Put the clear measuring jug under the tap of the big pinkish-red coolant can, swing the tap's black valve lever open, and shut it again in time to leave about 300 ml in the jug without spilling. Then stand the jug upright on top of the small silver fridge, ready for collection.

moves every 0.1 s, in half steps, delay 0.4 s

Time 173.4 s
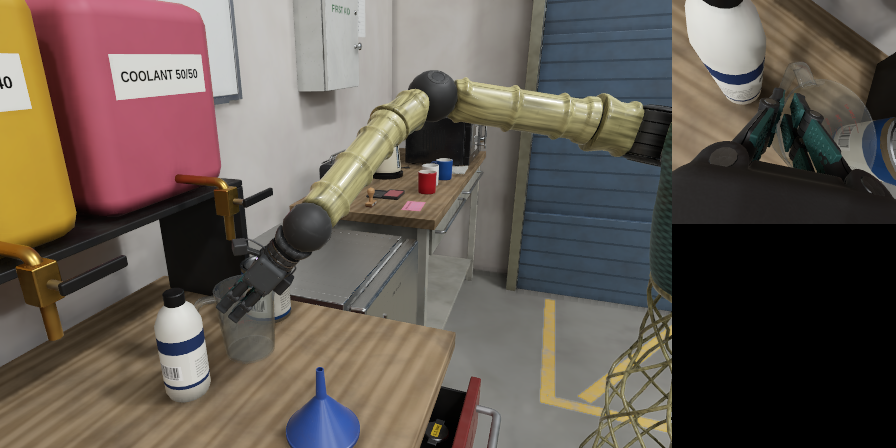C518 R447605452433573514514494599011e555515529

R499500498502498499526
R500498500
hold
hold
hold
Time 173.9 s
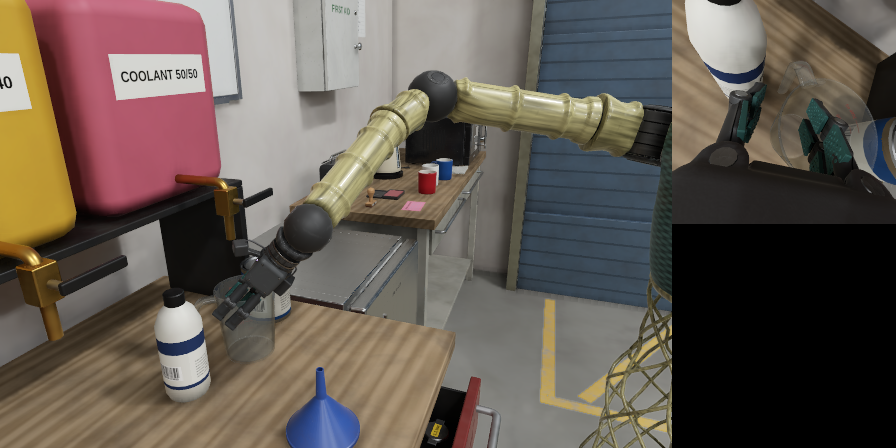C518 R447605452432572513514495599061e555515529

R506488498
R512472497
R522444496504500501500
R530424496511498501500
R540418502525492502500
R544424509540488504500
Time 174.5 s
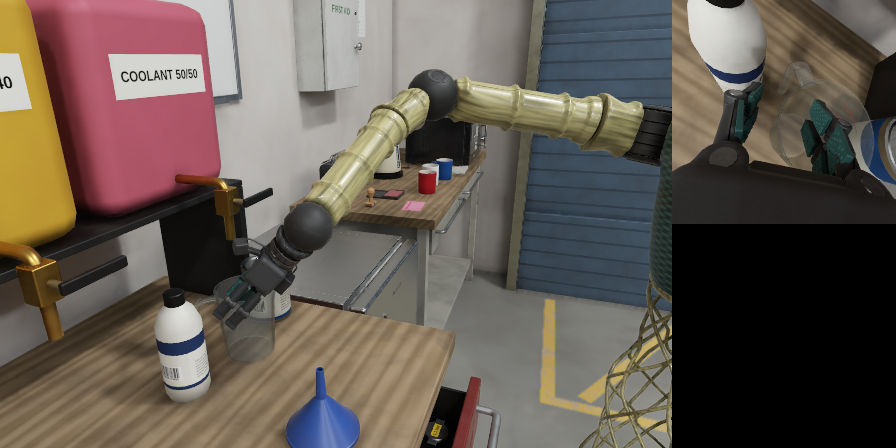C518 R448604452433573514514494599062e556515529

R538440513549488506500
R533452514552488507500
R531460515551488505500
R529460517551488505500
R531462517551486505500
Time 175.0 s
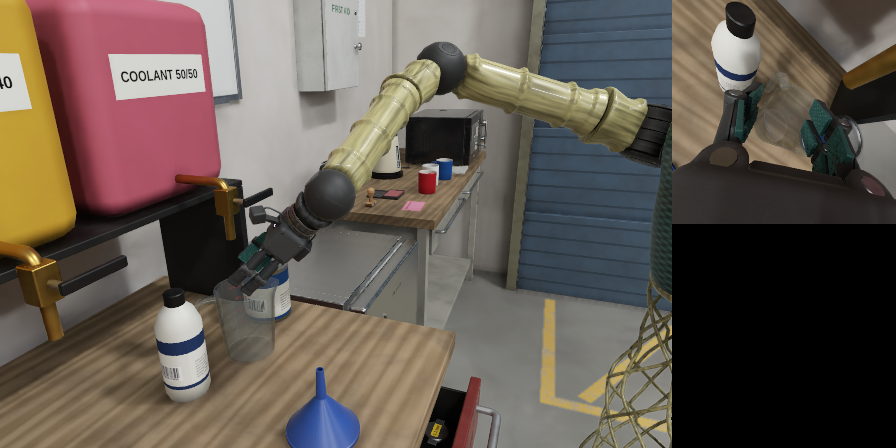C518 R458583453428564527507468594062e560497528

R531460517551486505500
R531460517551488505500
R531462515550488508500
R531462515550486508500
R529460515551486505500
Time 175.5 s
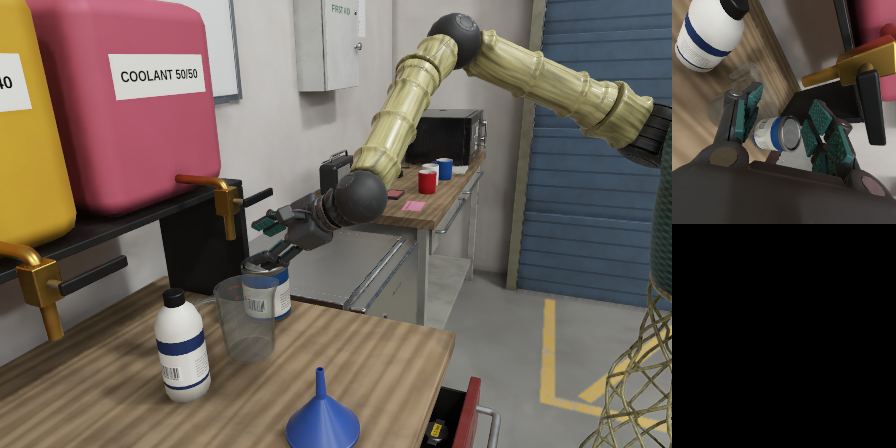C518 R465574457421546541499432574062e564487521

R525460518551488505500
R520460520550488508500
R502462524545488507500
R485468531541490506500
R465478534528494503500
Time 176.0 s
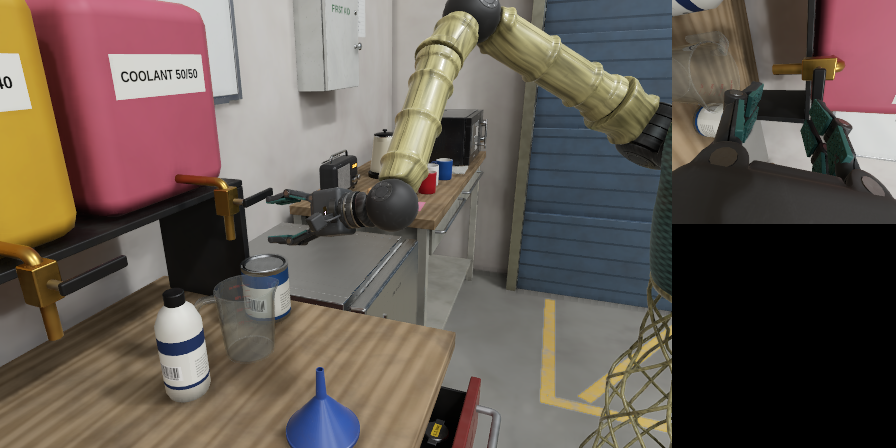C518 R473563462413520546497406535062e571474513

R452490529515496500500
R454496522
R471500514
R485500506
hold
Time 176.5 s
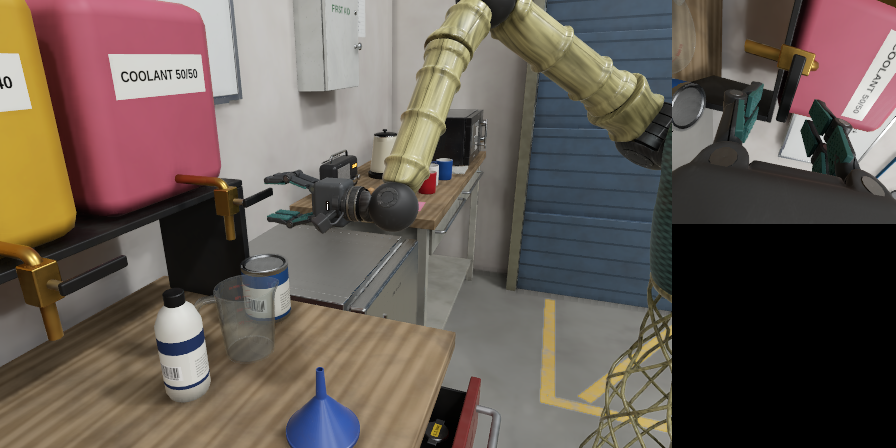C518 R469555470409501542500400501062e576467507

hold
hold
R500498500501500502460
R502498499501502502460
R502500499500500500460
R500500500500500500460
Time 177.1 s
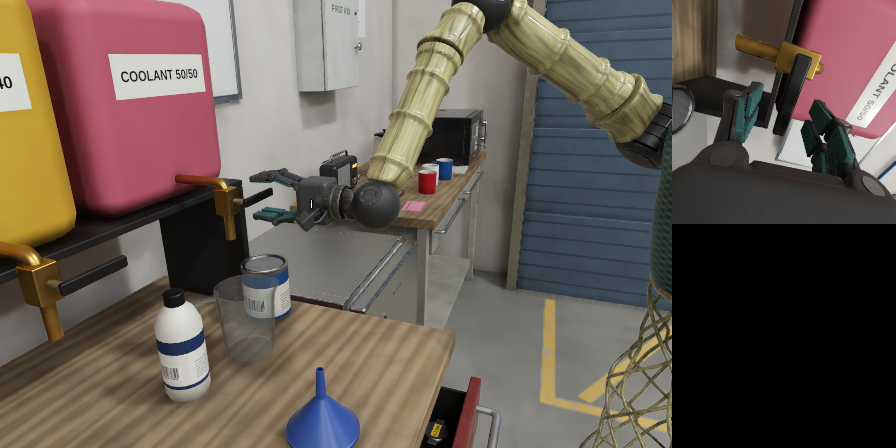C518 R464555472409500541500400500062e574469509

R500498500500500500477
hold
hold
hold
hold
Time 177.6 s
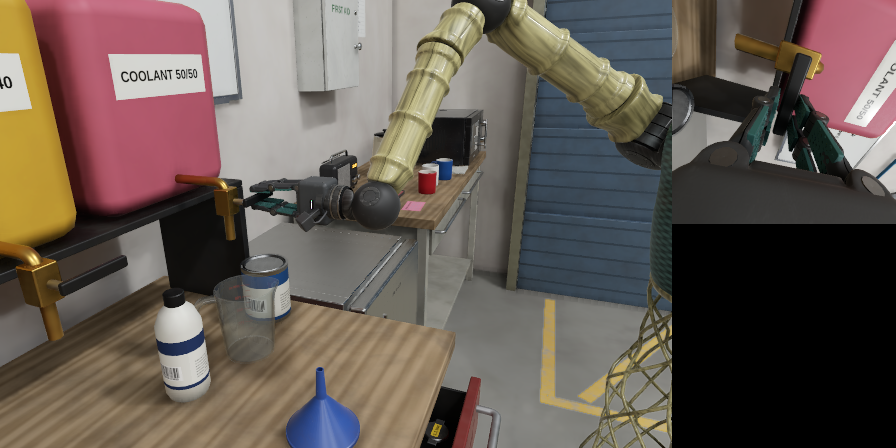C518 R464555473409500541500400500022e574470508

hold
R502496499507500496500
R501490498518500491500
R501482496531500486500
R500478494542500481500
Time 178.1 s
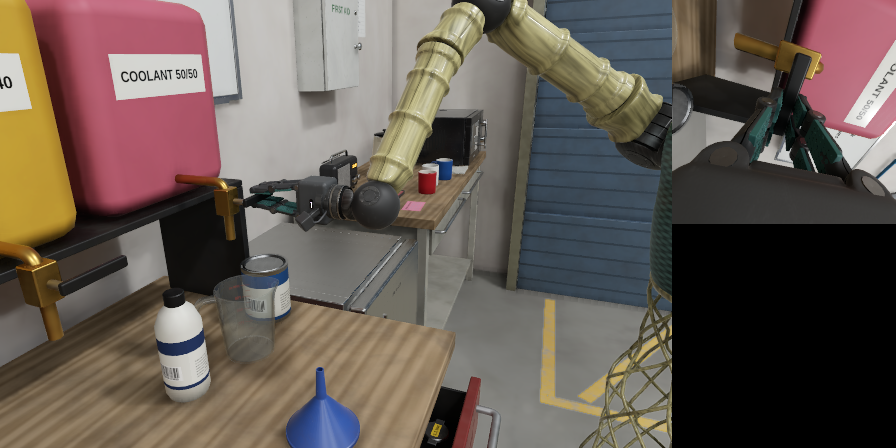C518 R463555472409500541500400499015e574469508

R497474490550500477500
R497474488554500476500
R496474485555500475500
R495476483555500475500
R494478479555500475500
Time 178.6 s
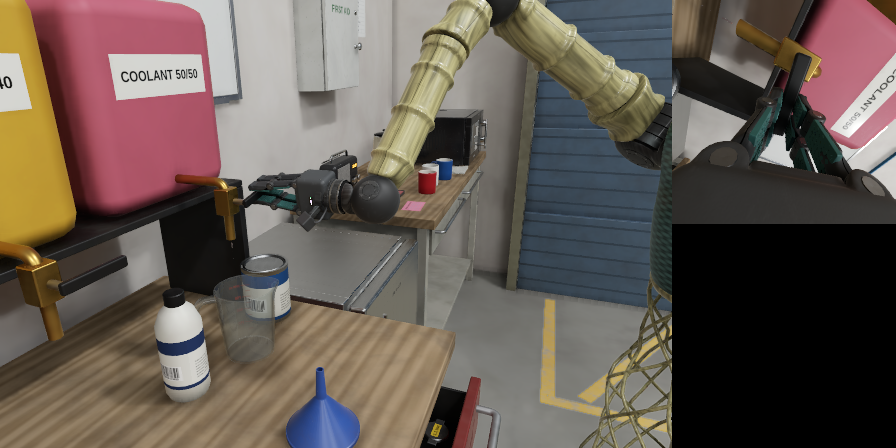C518 R463552472409500541490403478016e578466504

R492482477555498475500
R491484475555498475500
R491488473555498475500
R491492473552498476500
R493494473548498477500
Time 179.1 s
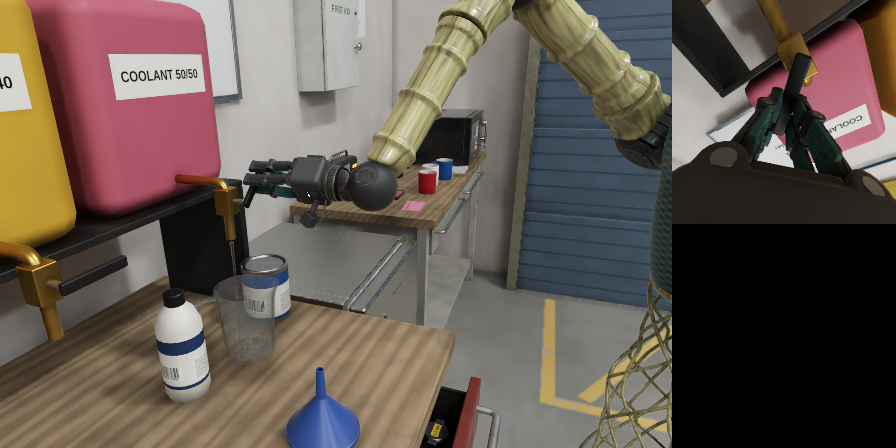C518 R462545469409500542470430435016e585460491

R494498479539498482500
R497500482529498486500
R499502490516498492500
hold
hold
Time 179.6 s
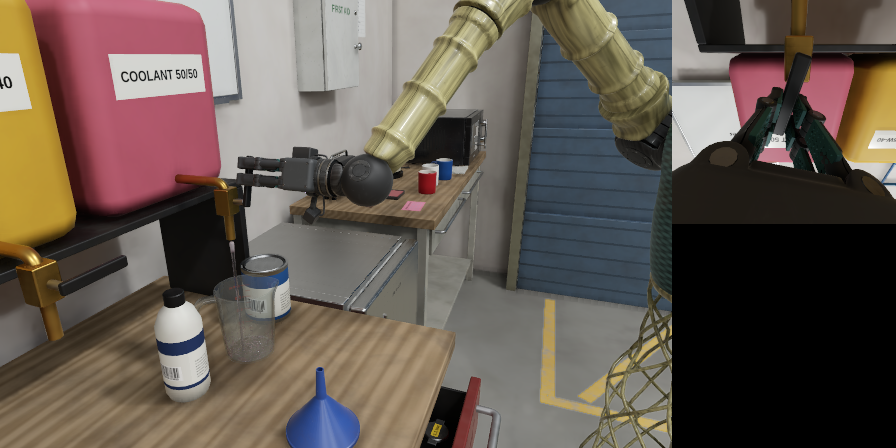C518 R459541463409500542459477412016e590460478

hold
hold
hold
hold
hold
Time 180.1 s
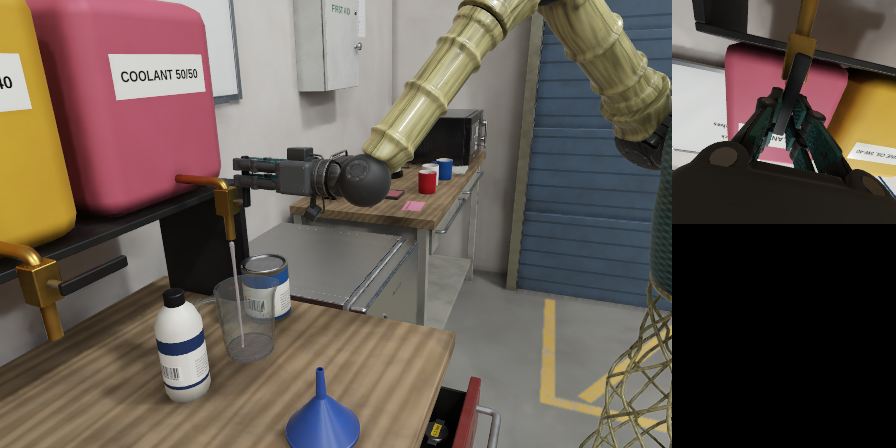C518 R458541461409500542458491409016e591460474

R503504497
hold
hold
hold
hold
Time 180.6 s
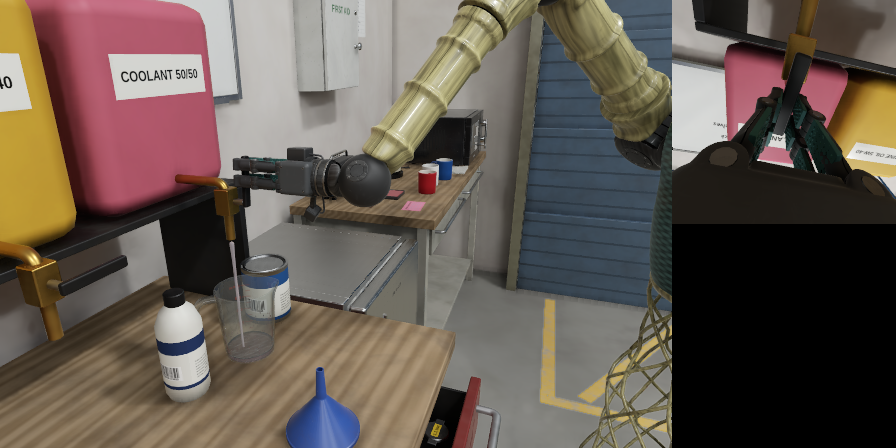C518 R458541461409499542459491409016e591460474

hold
hold
hold
hold
hold
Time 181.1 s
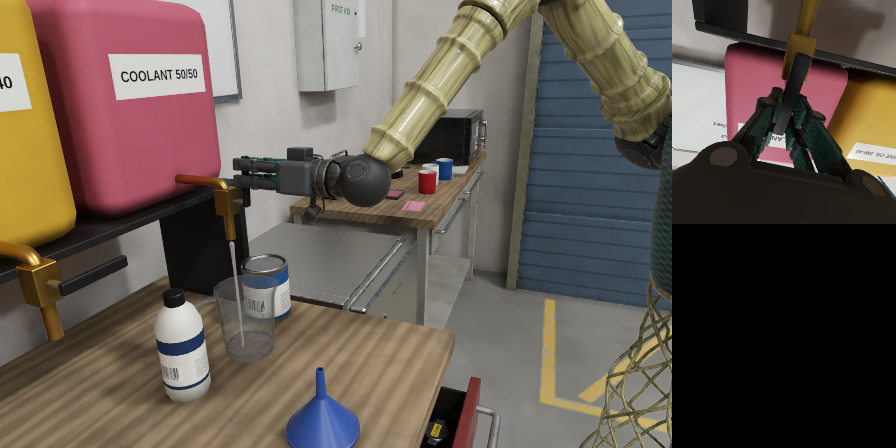C518 R458541461409499542459492409016e591460474

hold
hold
hold
hold
hold
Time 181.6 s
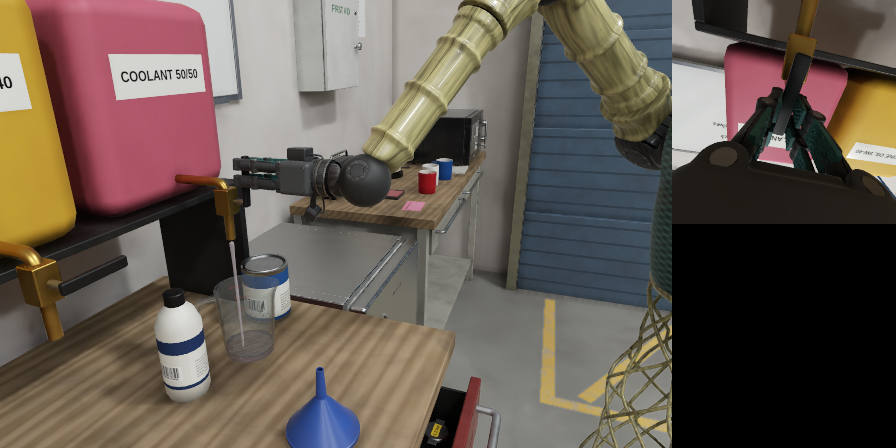C518 R458541461409499541459492409016e591460474

hold
hold
hold
hold
hold
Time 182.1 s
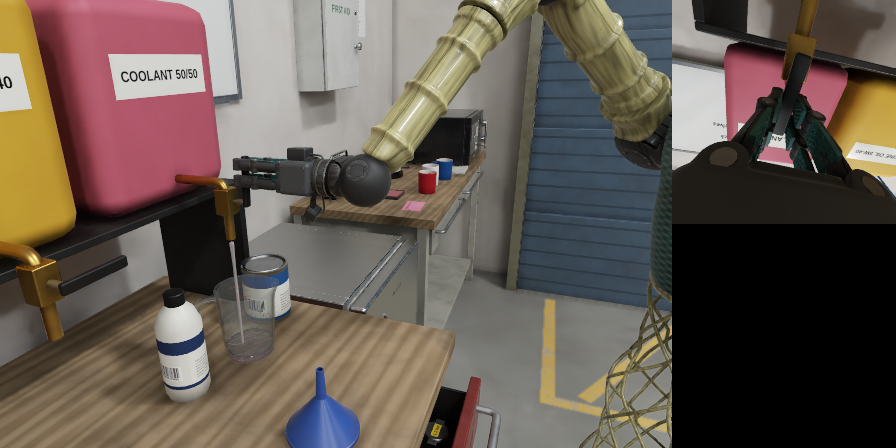C518 R458541461409499541459492409016e591460474

hold
hold
hold
hold
hold
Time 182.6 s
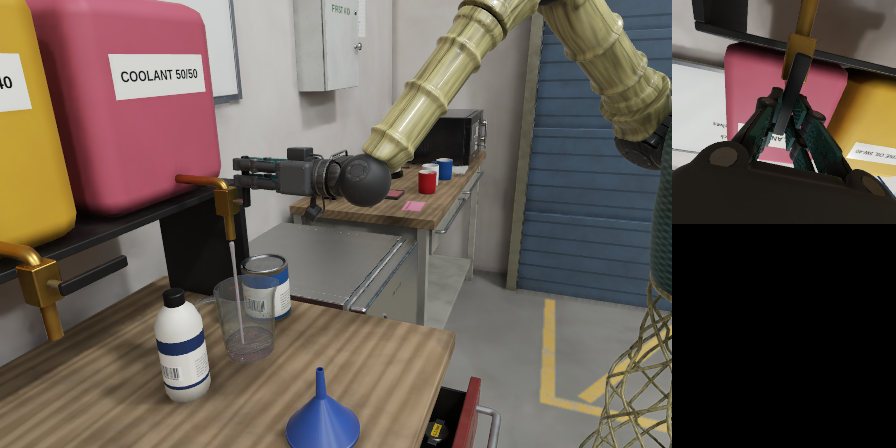C518 R458541461409500541459492409016e591460474

hold
hold
hold
hold
hold
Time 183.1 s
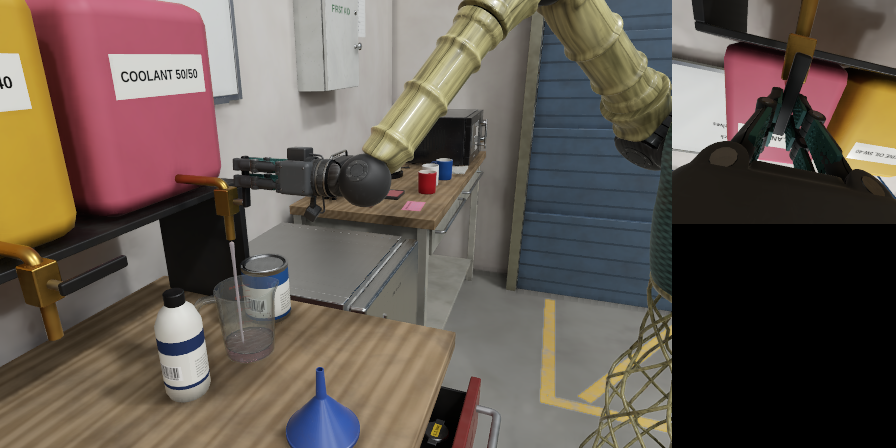C518 R458541461409500541459492409016e591460474

hold
hold
hold
hold
hold
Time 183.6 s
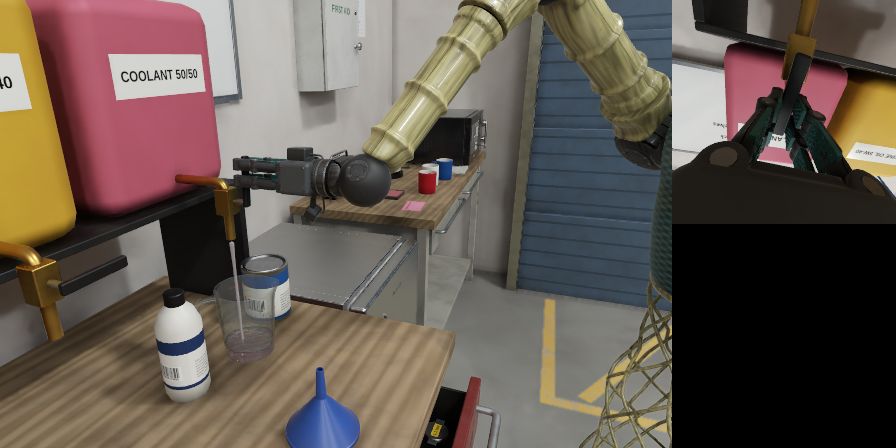C518 R458541461409500541459492409016e591460475

hold
hold
hold
hold
hold
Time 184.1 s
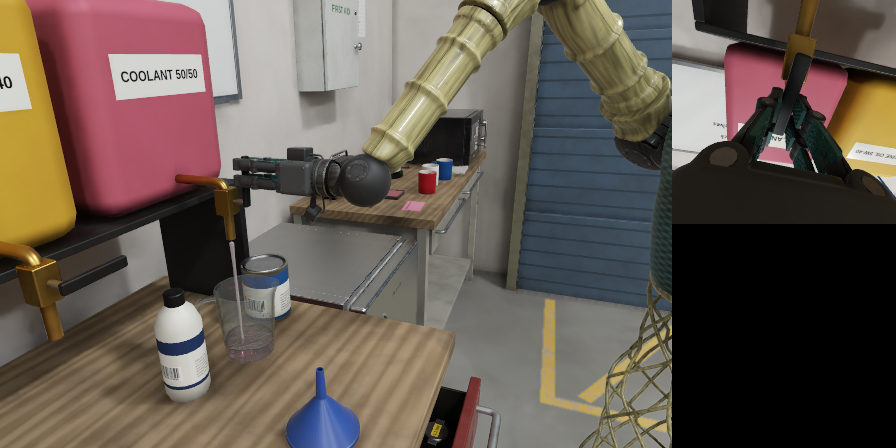C518 R458541461409500541459492409016e591460474

hold
hold
hold
hold
hold
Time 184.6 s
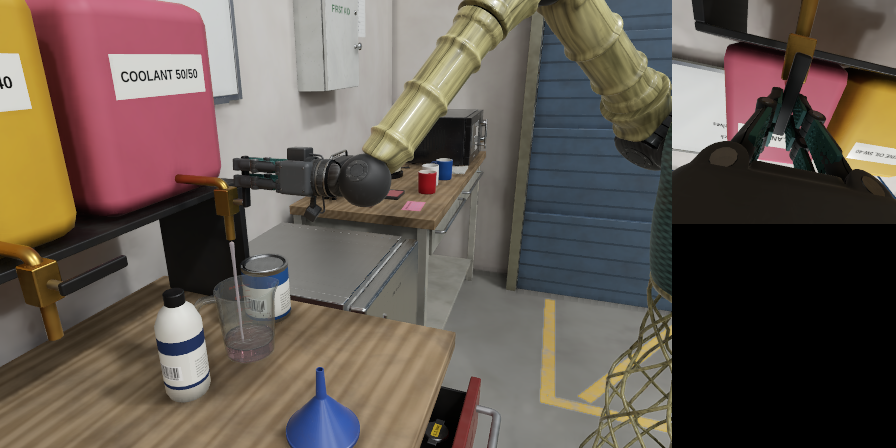C518 R458541461409500541459492409016e591460474

hold
R504504499494500502500
R505504503489500505500
R508506508478500510500
R509508512468500513500
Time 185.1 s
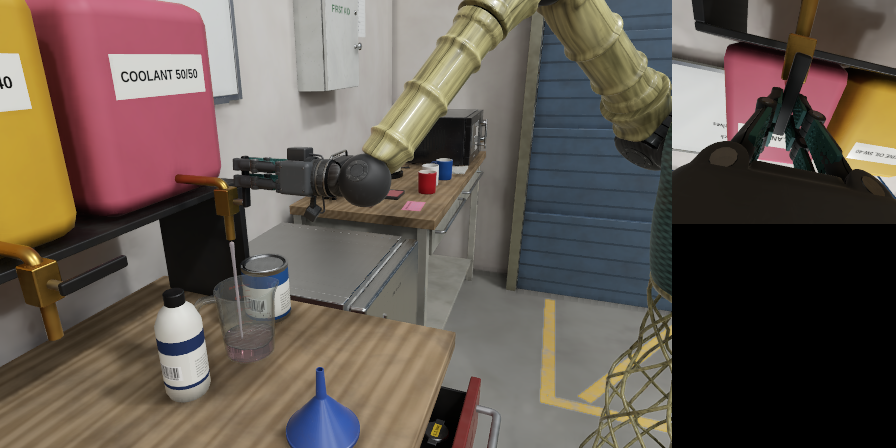C518 R458541461409500541459492409016e591460474

R511510518459500517500
R511512520452500521500
R512516522448500522500
R511518520445500525500
R511522518445500525500
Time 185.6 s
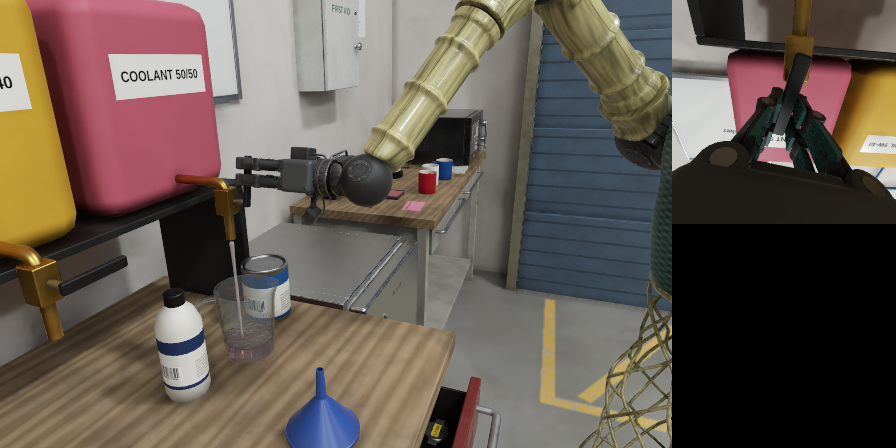C518 R459541463409499541460476412016e590460478

R510524516445500525500
R508526514445500525500
R507526513445500525500
R506526509446500522500
R503526505450500521500
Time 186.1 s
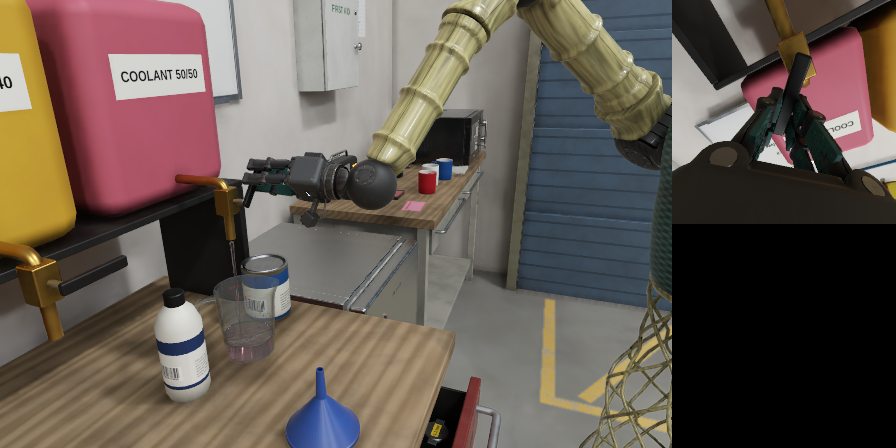C518 R462545469409499542471430435016e585460491

R503524503456500520500
R502520501461500516500
R502516499470500512500
R502510499479500508500
R501506498487500505500
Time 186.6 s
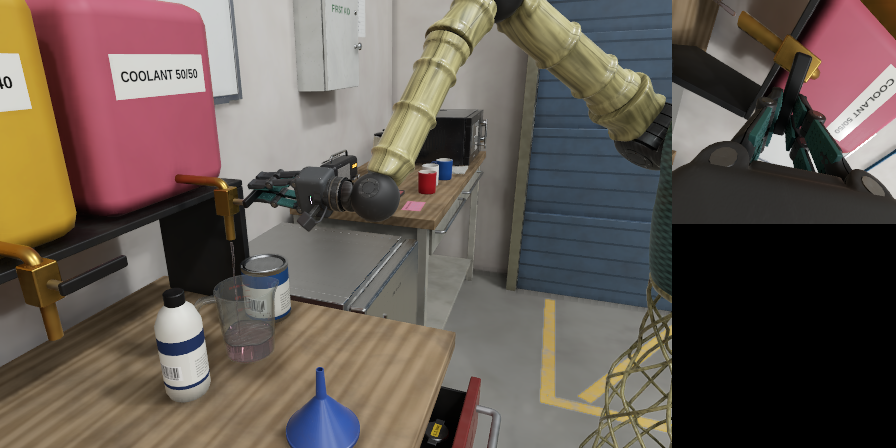C518 R463552472409499541492402482016e577467505

hold
hold
R500500500500500500500
hold
hold
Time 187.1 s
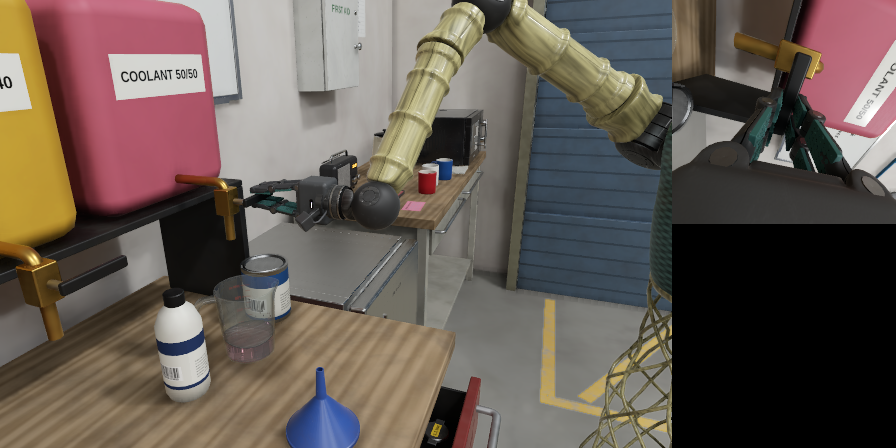C518 R464555473409500542500400499015e574469508

hold
hold
hold
hold
hold
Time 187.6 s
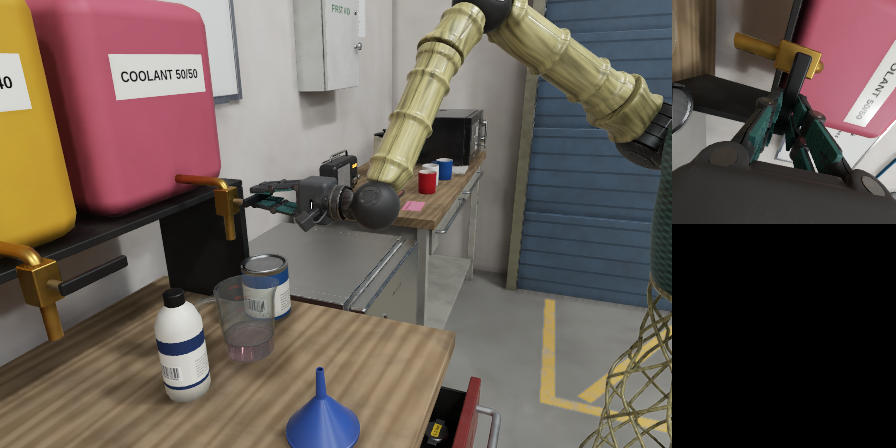C518 R464555473409500542500400499016e574469508

R500500500500500500525
hold
hold
hold
hold
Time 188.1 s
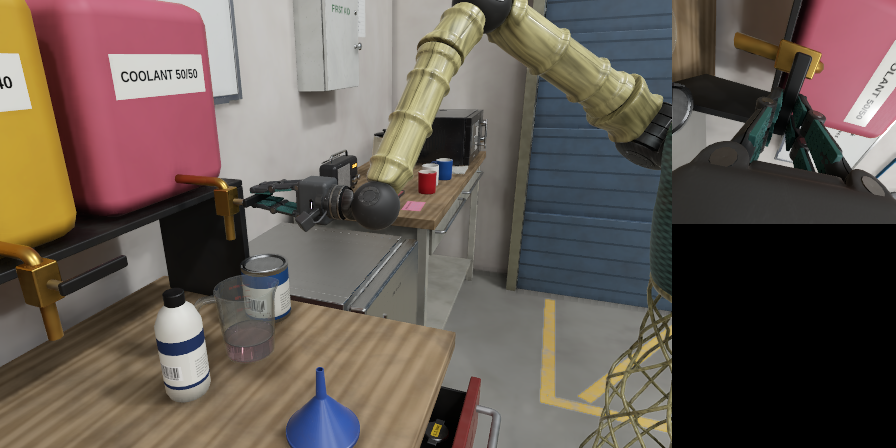C518 R464555473409500542500400499016e574469508

hold
R511500495496500501500
R526502487492500502500
R545506476490500501500
R557510466487502497500
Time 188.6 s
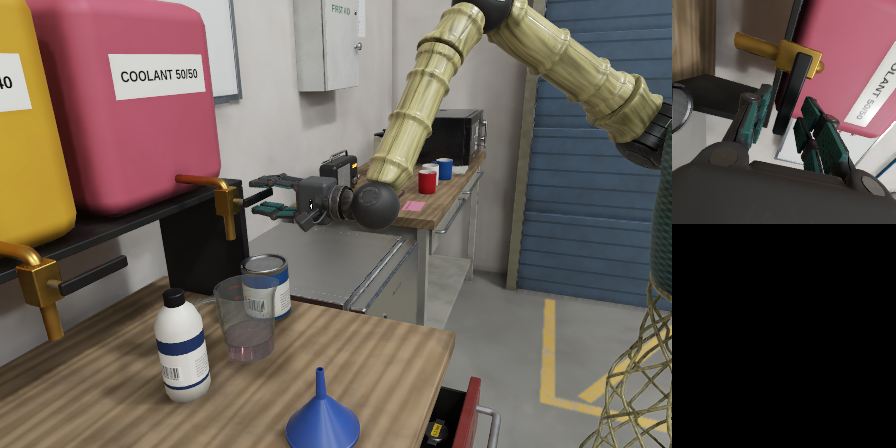C518 R463555473409500542500400499041e574469508

R545520466477504490500
R521532470462508483500
R496540478456510481500
R483540484456508481500
R479538483456508483500
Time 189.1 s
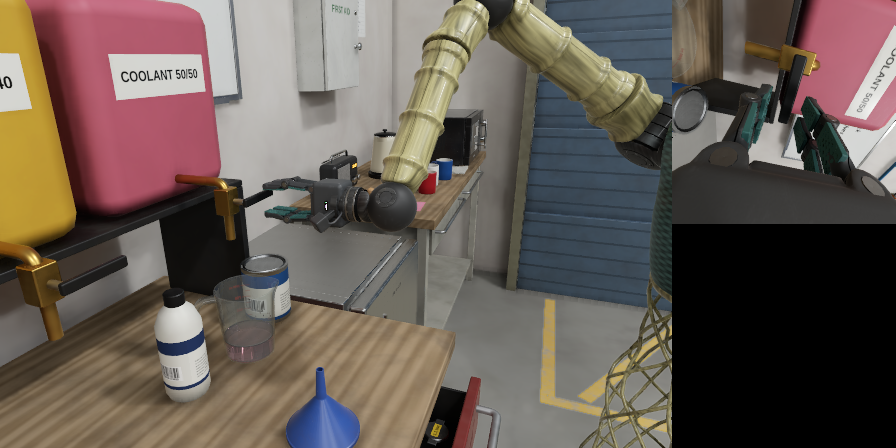C518 R472557468409503542500400507041e576468508

R479536483456508481500
R477536483456506481500
R476538486456506481500
R476538488456508481500
R478538485456508483500
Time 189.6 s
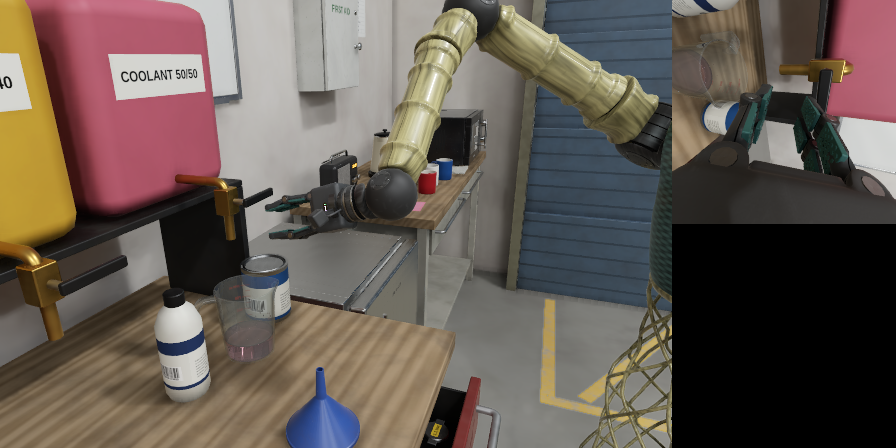C518 R472566462416534542487411544041e571474518

R479536483456506483500
R479536483454506481500
R478534485454508483500
R476536486456508483500
R480534487461506483500
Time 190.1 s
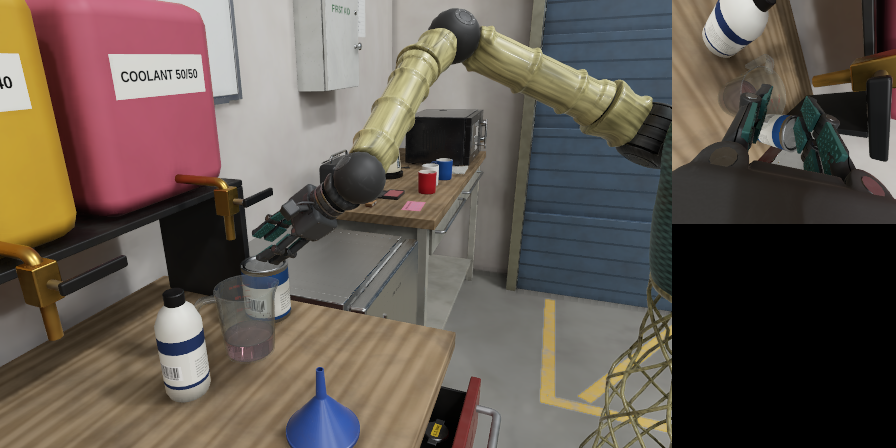C518 R466577457427562528478440577041e566485530

R484526488465504486500
R490518492477504492500
R495512495486502495500
R497504497493500498500
hold
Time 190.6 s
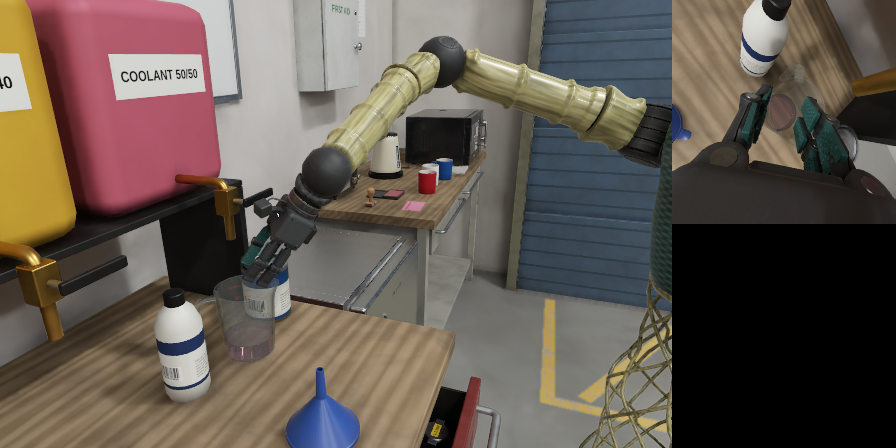C518 R460586453440580504478479595041e562498541

hold
hold
R498510499
R493524498
R487544499
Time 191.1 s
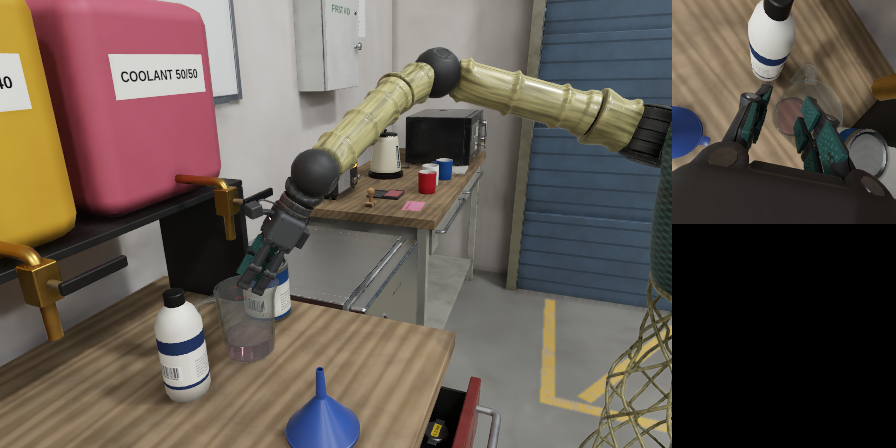C518 R458589452445583495479492597041e561503544

R484556500
R482562501
R484558500
R487546499
R492530500
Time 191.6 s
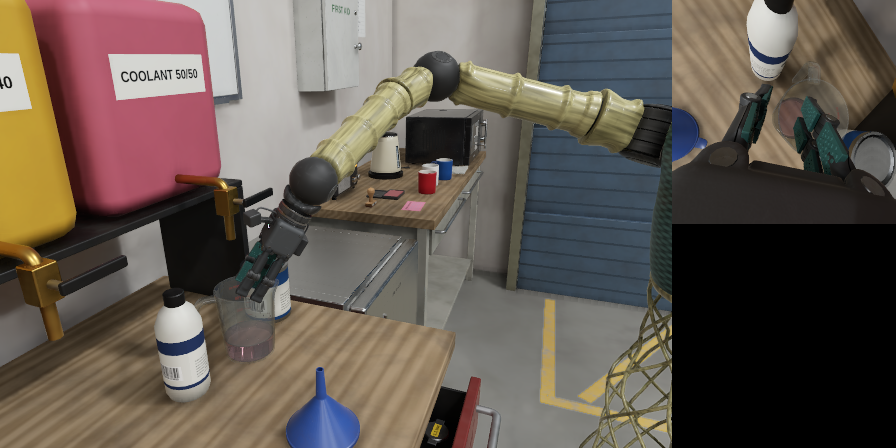C518 R456596452445583495478492597041e559508542

R496514501
hold
R502498499500502500500
hold
hold
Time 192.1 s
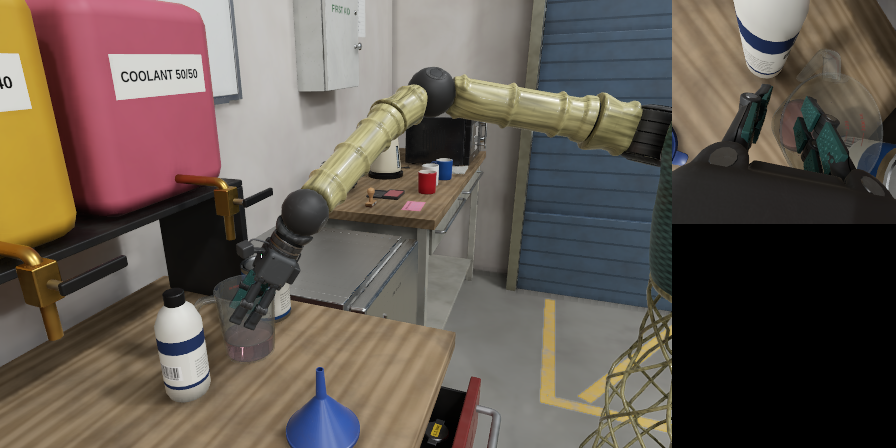C518 R452608452445583495478492597041e557514539

R500500500500500500460
hold
hold
R501498498
hold
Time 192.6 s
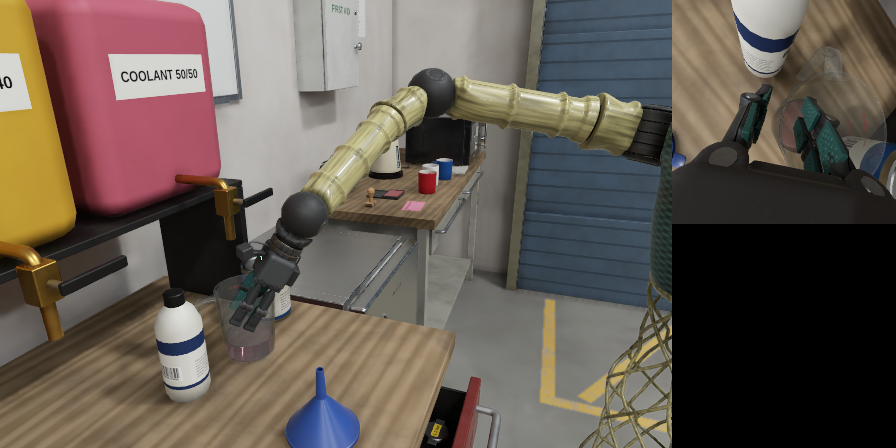C518 R452609452445583495479492597041e557514538

hold
hold
hold
hold
hold
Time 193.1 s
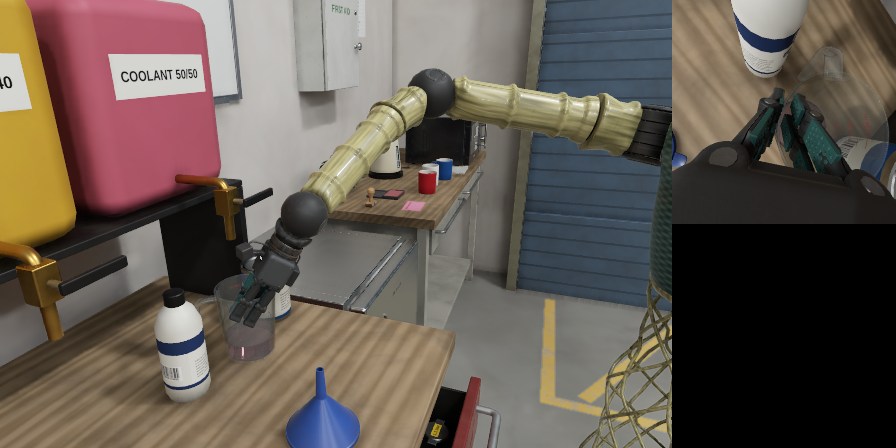C518 R452609452445583495479493598012e557514539

hold
hold
R501490498
R501482498
R500466500
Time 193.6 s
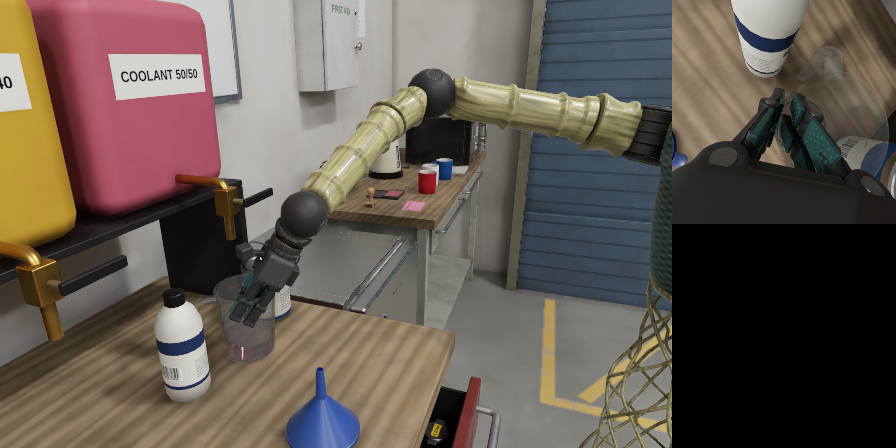C518 R452609452445583495479493598012e557514539

R502456499
R504456499
R503470497
R501484498
hold
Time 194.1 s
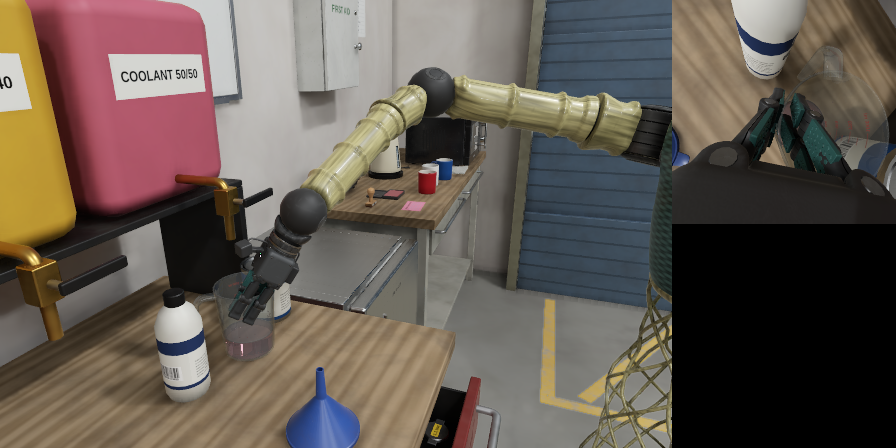C518 R452606452445583494479493598012e557513539

hold
hold
hold
R502494499505500503500
R509494502
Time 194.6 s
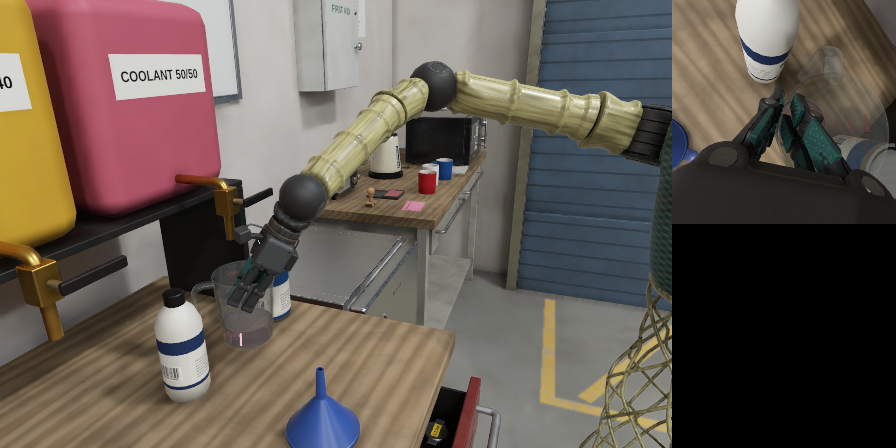C518 R452600452445583494479493598012e558510540

R520494507
R540494518
R561494529502502499500
R580494539502504499500
R593492546502504499500
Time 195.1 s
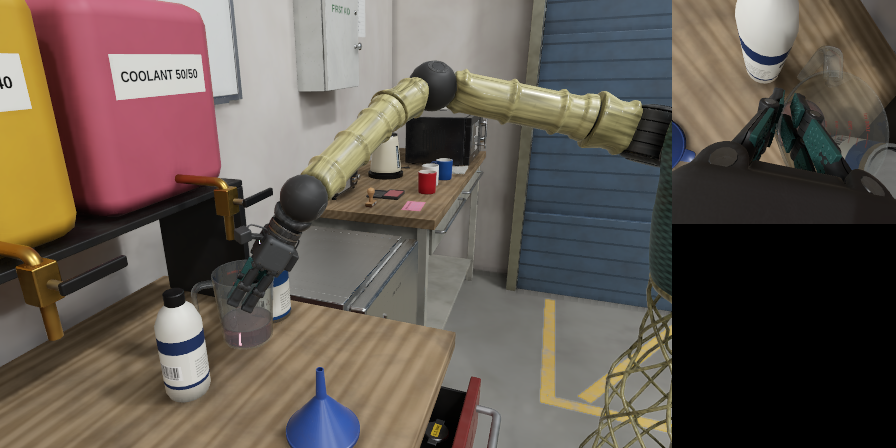C518 R452600452444583495479492597012e558510540

R597494555502504499500
R597496563502504499500
R591496569502506499500e537486587
R584496575502506499500e539494587
R572498585502506499500e544494588
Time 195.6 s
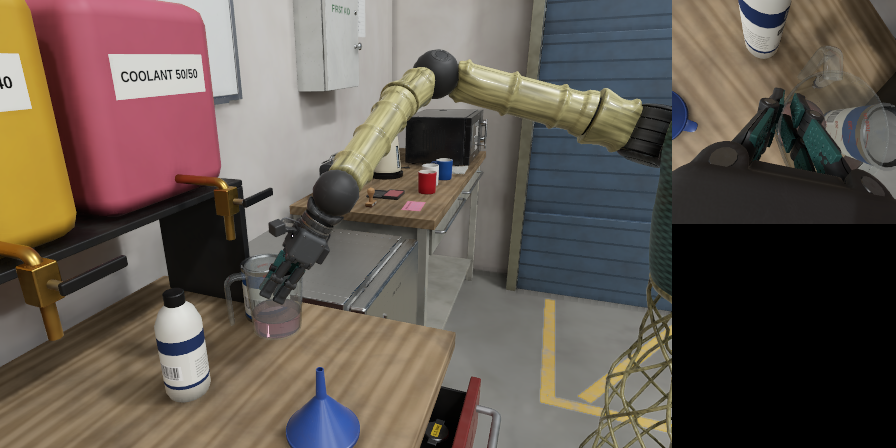C518 R469600460444583496482492598012e563503553

R560498594504508499500
R543498602504510499500
R528498608502510499500
R515500612502510501500
R505500614502510501500
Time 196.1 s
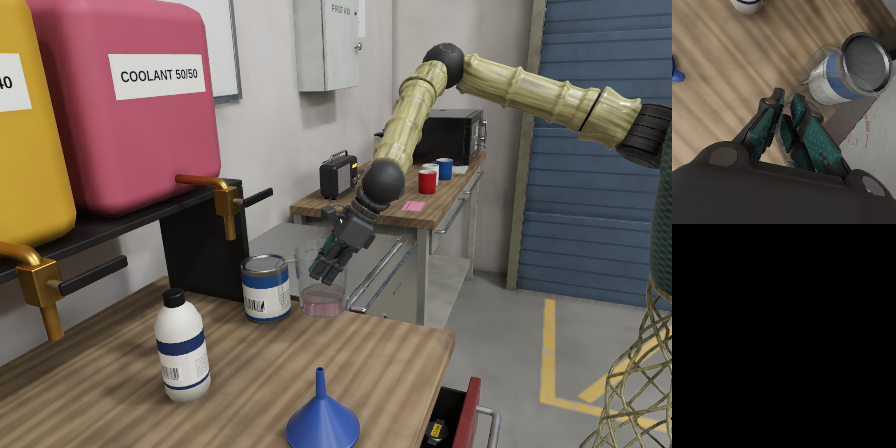C518 R492600480444583499487493599012e573499576

R496498613502510499500
R487498609504512499500
R479498609504512501500
R474498606502512501500
R472498605502512499500e539530548
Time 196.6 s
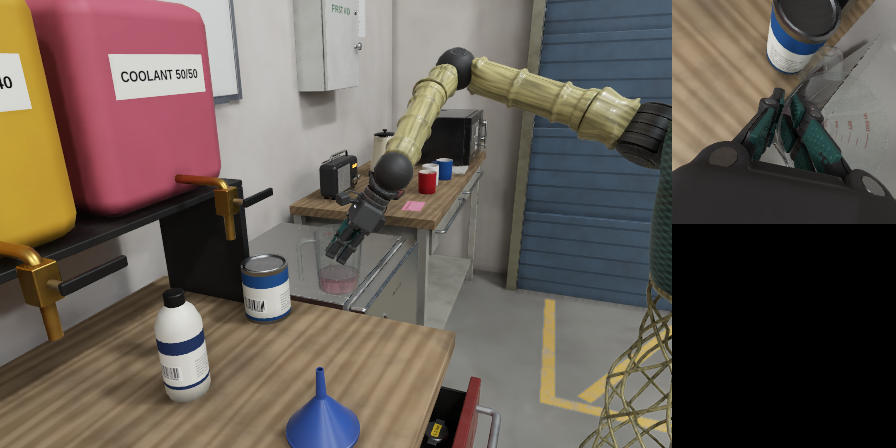C518 R499601509444583504495493600012e588502600

R472498605504512499500e533528539
R473512596504510501500e526520528
R475530579502508501500
R485548554502508501500
R493560527
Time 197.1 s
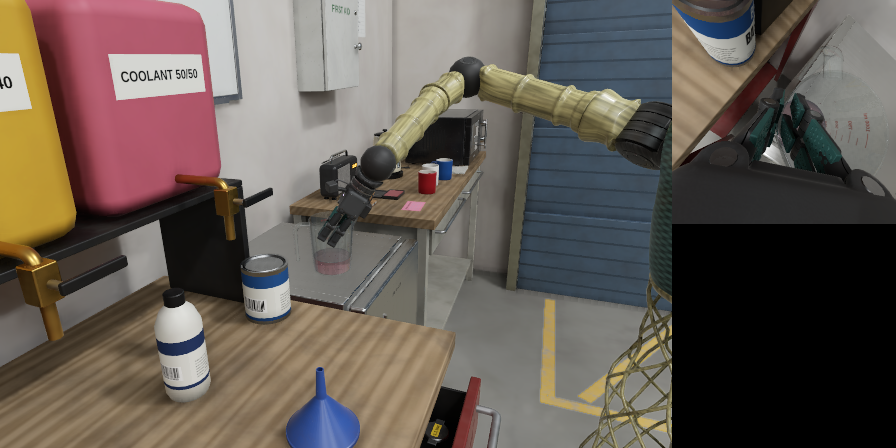C518 R492601538445583509506493600012e600509615

R498556507
R502540499
R505518497504500499500
R505502497
hold
